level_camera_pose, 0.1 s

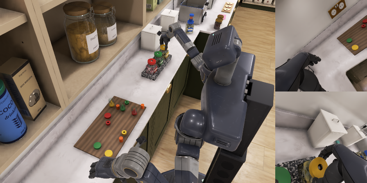R 205 917 1505, 0 100 -1, -31 1 95, 54, tips 14 12 124, 24 80 125, 7 81 125, -10 40 63, -21 39 57. L -101 787 387, 0 100 0, 90 0 -44, 96, tips 15 12 123, 21 -106 124, 4 -106 125, -13 -107 122, -28 -104 102. Base. Camera 1047, 0 68 73, 100 0 0
R551729626500600499469501595054t500500500i500500500m500500500r500500500l500500500 L475697347500600500590500456096t500500500i500500500m500500500r500500500l500500500 B500500500

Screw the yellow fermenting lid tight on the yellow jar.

R551729626500600500515500599038t503511499i499493500m499493499r500500497l501501497
